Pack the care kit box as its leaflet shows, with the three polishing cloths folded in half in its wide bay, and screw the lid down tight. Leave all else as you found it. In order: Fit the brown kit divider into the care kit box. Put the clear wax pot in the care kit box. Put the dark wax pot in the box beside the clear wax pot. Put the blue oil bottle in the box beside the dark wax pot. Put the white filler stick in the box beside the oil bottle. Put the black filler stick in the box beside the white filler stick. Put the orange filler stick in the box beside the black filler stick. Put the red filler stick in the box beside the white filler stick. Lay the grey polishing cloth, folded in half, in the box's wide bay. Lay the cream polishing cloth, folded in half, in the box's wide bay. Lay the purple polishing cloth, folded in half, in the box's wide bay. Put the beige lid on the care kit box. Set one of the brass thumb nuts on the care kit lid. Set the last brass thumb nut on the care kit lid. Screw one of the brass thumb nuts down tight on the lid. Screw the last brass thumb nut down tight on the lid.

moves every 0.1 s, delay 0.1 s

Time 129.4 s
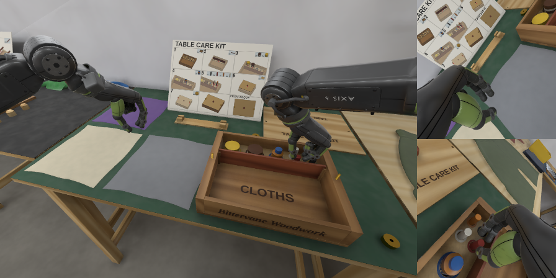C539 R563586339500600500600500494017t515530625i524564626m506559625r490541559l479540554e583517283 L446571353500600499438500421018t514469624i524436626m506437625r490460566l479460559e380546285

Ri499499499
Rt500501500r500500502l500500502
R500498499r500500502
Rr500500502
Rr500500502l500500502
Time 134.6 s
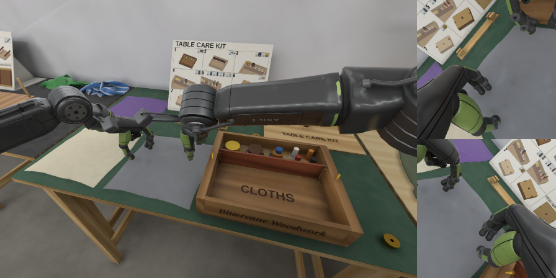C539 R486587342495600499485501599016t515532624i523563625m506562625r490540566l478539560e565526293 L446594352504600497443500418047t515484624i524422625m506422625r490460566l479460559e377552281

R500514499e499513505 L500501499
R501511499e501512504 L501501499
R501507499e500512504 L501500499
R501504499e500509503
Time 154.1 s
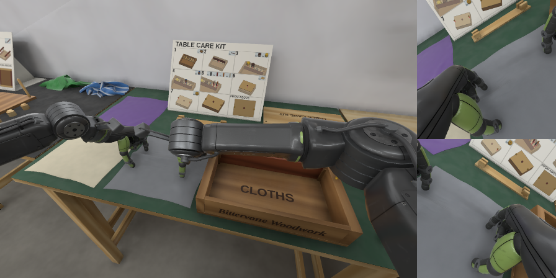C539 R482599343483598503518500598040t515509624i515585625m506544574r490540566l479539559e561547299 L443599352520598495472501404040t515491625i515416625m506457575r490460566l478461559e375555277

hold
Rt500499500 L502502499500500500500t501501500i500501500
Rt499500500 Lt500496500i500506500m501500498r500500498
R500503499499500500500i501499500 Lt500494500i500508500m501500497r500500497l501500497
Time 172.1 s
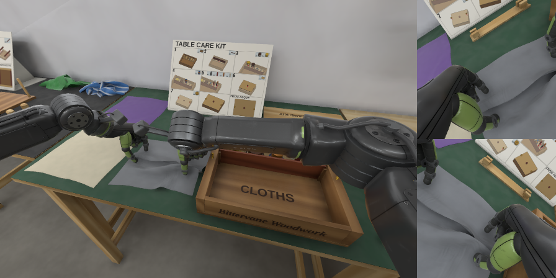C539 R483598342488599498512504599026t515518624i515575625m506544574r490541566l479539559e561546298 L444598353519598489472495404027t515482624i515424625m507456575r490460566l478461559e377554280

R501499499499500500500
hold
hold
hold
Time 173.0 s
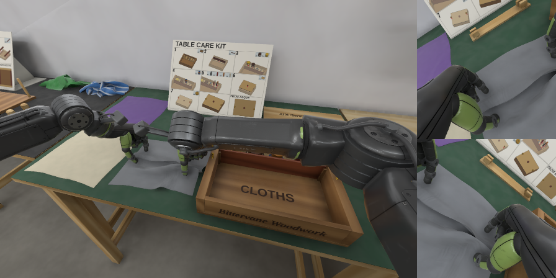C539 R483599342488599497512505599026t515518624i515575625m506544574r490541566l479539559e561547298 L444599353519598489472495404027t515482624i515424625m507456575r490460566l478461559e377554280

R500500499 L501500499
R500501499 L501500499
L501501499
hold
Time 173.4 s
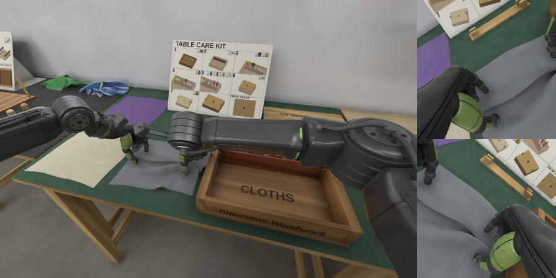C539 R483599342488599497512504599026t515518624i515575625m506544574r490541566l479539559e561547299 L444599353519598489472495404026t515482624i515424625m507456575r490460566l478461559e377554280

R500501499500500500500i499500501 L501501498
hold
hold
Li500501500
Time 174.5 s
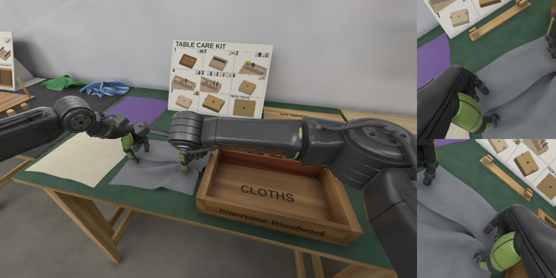C539 R483599343489599497512504599025t515518624i515572625m506543574r490541566l479539559e561547299 L445599354519598490472495404025t515482624i515428625m507456575r490460566l478461559e377554281

R504501510i500504500 L503501508i499496500
R504501512i500505500 L504501510
R505501512i500506501 L504501511i499492501
R505501512i499507501 L504501511i499491501
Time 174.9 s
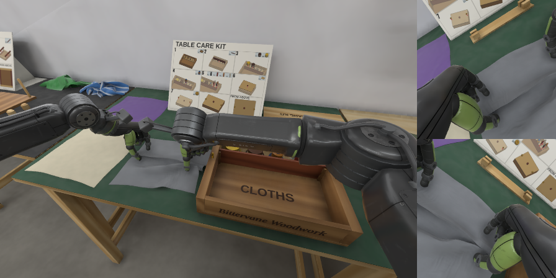C539 R485599348488599497512504599025t515518624i516572625m506544574r490541566l479539559e561548299 L446599358519598489472495404023t515482624i515430625m507456575r490460566l478461559e378554284

R505501513 L503501511i499490501
R505502514i499507501 L503501511i499490501
R505502513i499507501 L503502511i499490501
R505502512i499508501 L503502511i499490500
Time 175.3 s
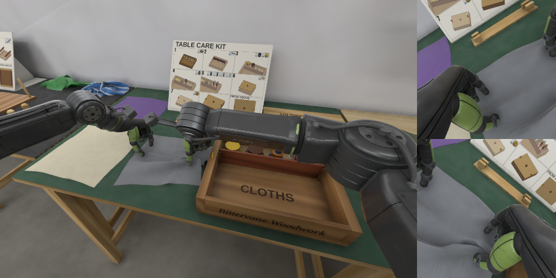C539 R486599353488599497512504599025t515518624i516573625m506544574r490541566l479539559e560548299 L447599363519598489472495404025t515482624i515427625m507456575r490460566l478461559e381554287

R504502511 L504502510
R504502510i499508500 L503501509i499490500m499500500
R504502509 L503501507i499490501
R503502507 L502501505
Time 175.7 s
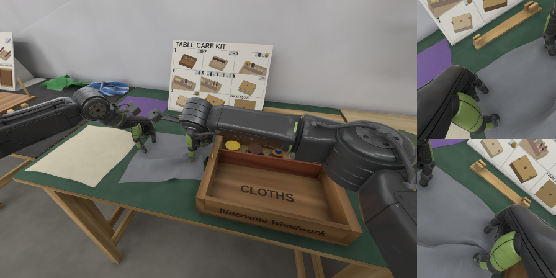C539 R487599357488599497512504599026t515518624i515574625m506544574r490541566l479539559e560549299 L448599366519598489472495404026t515482624i515425625m506456575r490460566l478461559e383554291

Ri498508500
R502502501 L501502502
Ri499507501
Li499493500
Rt500503500i500501501
Rt501508499i501494499m500500498r500500498l500500499
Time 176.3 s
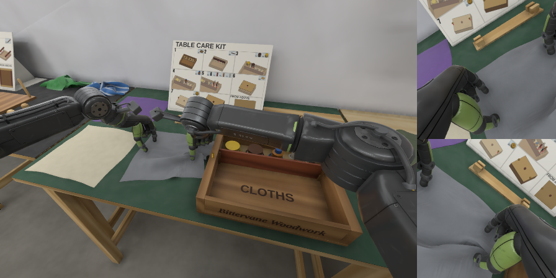C539 R488599359488599498512504599027t515518624i515576626m506544574r490541566l479539559e559549299 L448599367519598490472495404026t515482624i515424625m506456575r490460566l478461559e383554292

R502502501500500500500t500507499m500500497r500500497l500500497
R501502500501500500500m500500497
Rt499500500i500498500m500500497r500500497 L501501500
R501502498501500499500m500500497l500501499
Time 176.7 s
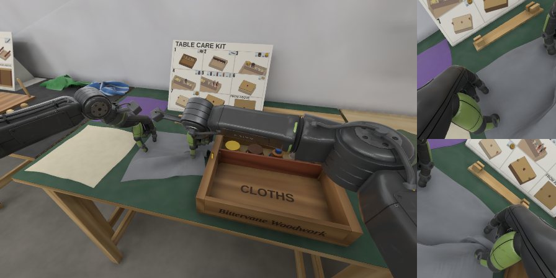C539 R488599359488599499512502599019t515524623i516573625m506544572r490541563l479539557e560549299 L448599367519598489472495404026t515482624i515425625m506456575r490460566l478461559e383554291

R501502498502500499500i500499500m500500499
Rr500500501
R501502499501500500500t500499500m500500501l500500501
Rm500500502
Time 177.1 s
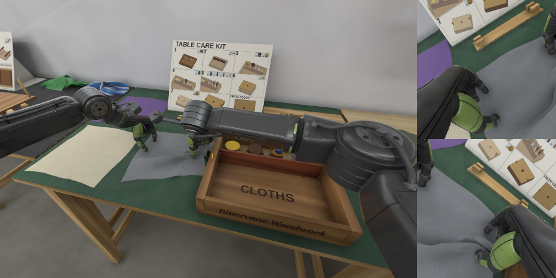C539 R488599359489599502512500599019t515524624i516573625m506544570r490541562l479540556e560549299 L448599367519598489472495404026t515482624i515425625m506456575r490460566l478461559e383554291

Rt500498501i500500501r500500501l500499502 Li499492501
R500502499r500500501
Rm500500501r500500501
Rt500499501i500499500r500500501
Rt500500501m500500501
Li499493501
Rt500499500i499500500
R500503497t500488501i499510501m500500501r500500501l501500501
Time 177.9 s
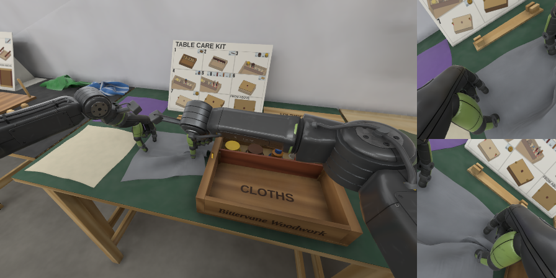C539 R488599359489599502512499599018t515525625i516572626m506543572r490540564l478539558e560548299 L448599367519598490472495404026t515482624i515424626m506456575r490460566l478461559e383554291

R500503496t500472501i499524501m500500502r500500502 Li499493500
R499503495t500466500i500529499
R499504495t500464496i501527496l500500501
R498504493t500468492i501513496
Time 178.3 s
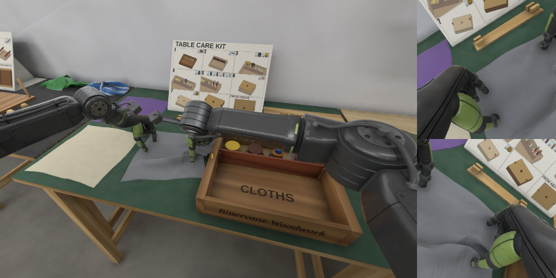C539 R488599358489599502512499599050t516505627i515597626m506543574r491540566l479539559e560548299 L448599367519598490472495404026t515482624i515425626m506456575r490460566l478461559e383554291

R499502494t500475492i500506498
R499501495t500483493
R499500496t500501501i500503499
R499500496t500509504 Li499493500
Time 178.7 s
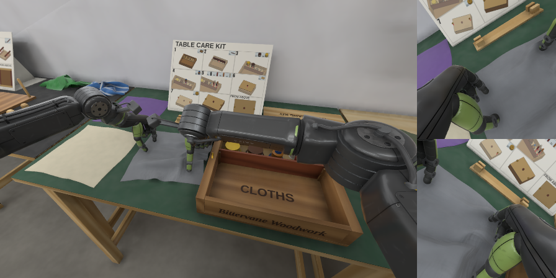C539 R487600356490599502512499599083t516476618i515605624m506543574r491540566l479539560e560548299 L448599367519598490472495404026t515482624i515425626m506456575r490460566l478461559e383554291

R499499496t500511505
R500500496t500507503
R500501496t500505502
R500501496i500499500
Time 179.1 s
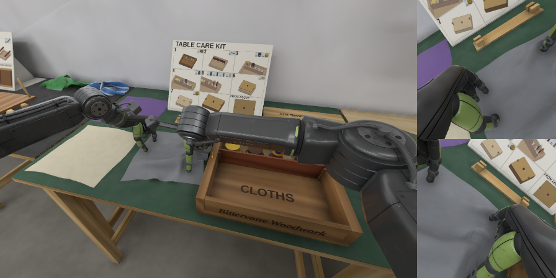C539 R486600354489599502512499599075t515485622i515607623m506543574r491540566l479539560e560548299 L448599367519598489472495404026t515482624i515425625m506456575r490460566l478461559e383554291

R499502496t500504501
R499502496
R499502495
R499502495i500503499
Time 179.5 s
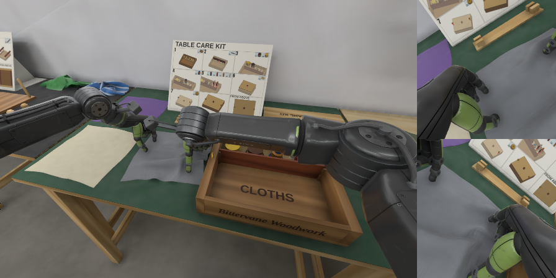C539 R486600353489599502512500599069t514490623i515603624m506543574r491540566l479539560e560548299 L448599367519598489472495404026t515482624i515425625m506456575r490460566l478461559e383554291

R499502495t502499500
R499502495t502497500i500504499
R499501496t502496499i500502499
Rt502494499
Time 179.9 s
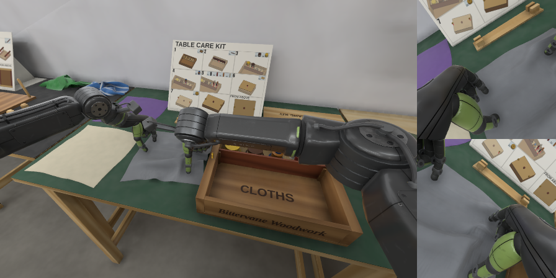C539 R486600352489599501512500599067t514492624i515606624m506543574r491540566l479539560e561548299 L448599367519598489472495404026t515482624i515425625m506456575r490460566l478461559e383554291

Rt502495498
R500501498t502496498
hold
Rt501497499
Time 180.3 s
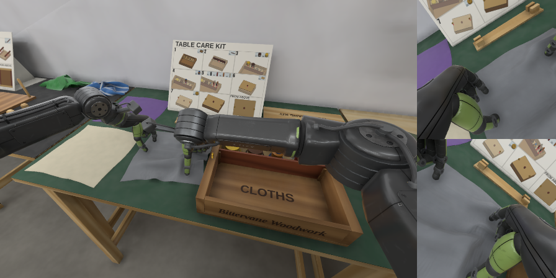C539 R485600351489599502512500599072t516488623i515606623m506543574r491540566l479539560e560548299 L448599367519598489472495404026t515482624i515425625m506456575r490460566l478461559e383554291

Ri500499501
hold
Rt500501500
hold
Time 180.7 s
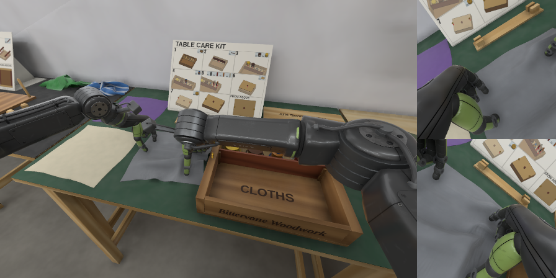C539 R485600351489599502512499599073t516487622i515606623m506543574r491540566l479539560e560548299 L448599367519598489472495404026t515482624i515425625m506456575r490460566l478461559e383554291

Rt500502500i500499500
R501500500
Rt500503501
Rt500504501i500498501
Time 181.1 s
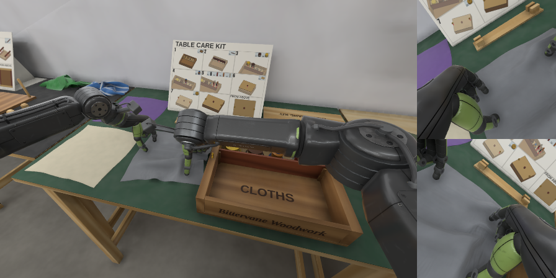C539 R485600351489599502512499599072t516488622i515606623m506543574r491540566l479539560e560548299 L448599367519598489472495404026t515482624i515425625m506456575r490460566l478461559e383554291

Rt500505501
hold
Rt499503500i500498500
hold
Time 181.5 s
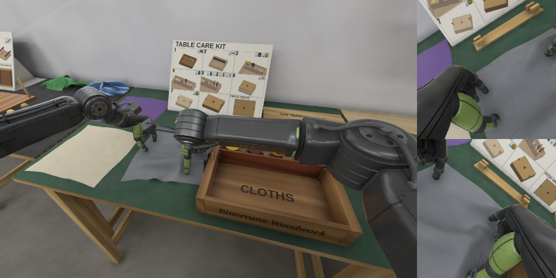C539 R485600351489599502512499599069t516491623i515606624m506543574r491540566l479539560e561548299 L448599367519598489472495404026t515482624i515425625m506456575r490460566l478461559e383554291

hold
Ri500498500
Ri500496501
Rt498501500i500495502
Ri500494502 Li499494501
Ri500492502
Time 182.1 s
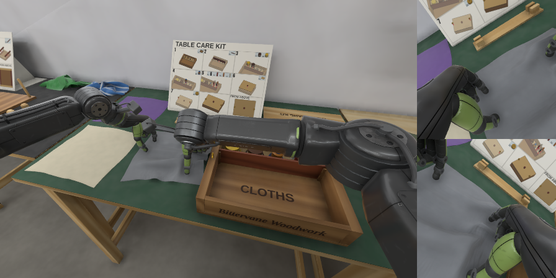C539 R485600351489599502512499599067t516491622i515604624m506543574r491540566l479539560e561548299 L448599367519598489472495404026t515482624i515425625m506456575r490460566l478461559e383554291

Ri501492502
Ri500492502
Ri500492502
R500501499500500500500i500491502
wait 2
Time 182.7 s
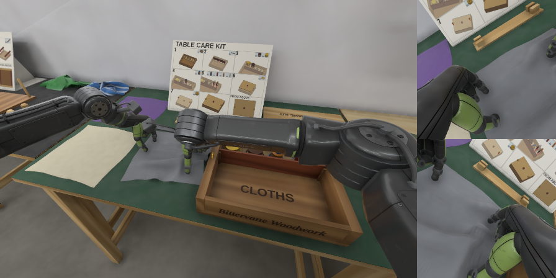C539 R485600352490599503512498599065t515491622i515599625m506543574r491540566l479539560e561548299 L448599367519598490472495404026t515482624i515425626m506456575r490460566l478461559e383554291

Rt500501500
Li499493500
hold
Rt501500500
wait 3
Rt501501500
hold
Rt502500500
hold
hold
Rt499497501
hold
Rt498497501
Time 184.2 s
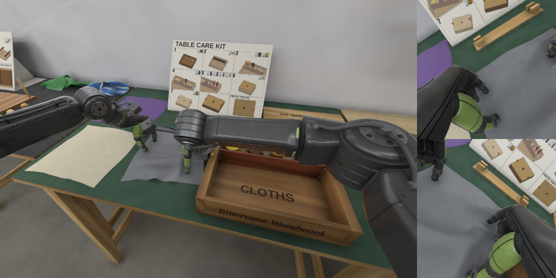C539 R485600352490599503512498599065t516490623i515598626m506543574r491540566l479539560e560548299 L448599367519598490472495404026t515482624i515425625m506456575r490460566l478461559e383554291

hold
Rt498498499
Rt498498499
Rt498498499
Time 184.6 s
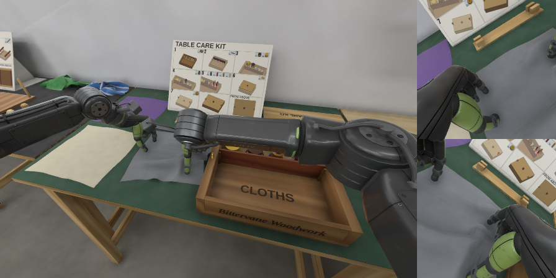C539 R485600352490599503512498599066t516489623i515597626m506543574r491540566l479539560e560548299 L448599367519598490472495404026t515482624i515425625m506456575r490460566l478461559e383554291

Rt499498499
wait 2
R500501497500500500500t499500500
Rt500502500
R501501498500500499500
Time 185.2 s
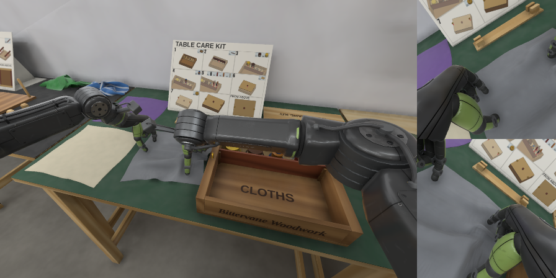C539 R485600352490599504513498599068t515487622i515597626m506543574r491540566l479539560e560548299 L448599367519598490472495404026t515482624i515425625m506456575r490460566l478461559e383554291

R501501498501500499500t500503500
Rt500504501
R501501499501500500500t500505502
Rt500506502
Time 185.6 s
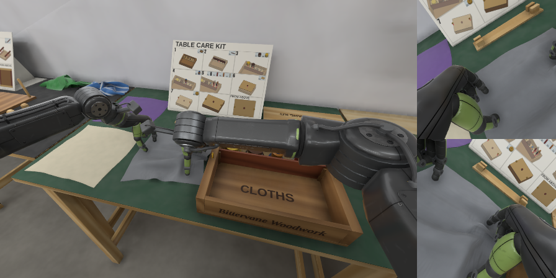C539 R485600351490599505513497599065t515489622i516595626m506543574r491540566l479539560e560547299 L448599367519598490472495404026t515482624i515425625m506456575r490460566l478461559e383554291

Rt500505501
Rt500503500i501500500
Ri500501500
Rt500502500
Ri500501500 Li500494500
hold
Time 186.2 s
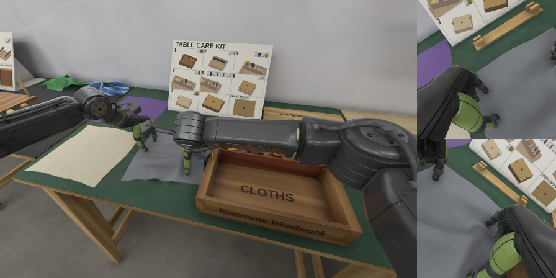C539 R485600351490599505512496599063t515490622i516594627m506543574r491540566l479539560e561547299 L448599367519598489472495404026t515482624i515424625m506456575r490460566l478461559e383554291

Rt500503501i500502500
Rt501503501i500503499 Li499495500
Rt501502501i500503499
R501501500t501502500i500503499
R500501498i500508498
R499500496i500508498 Li499495501
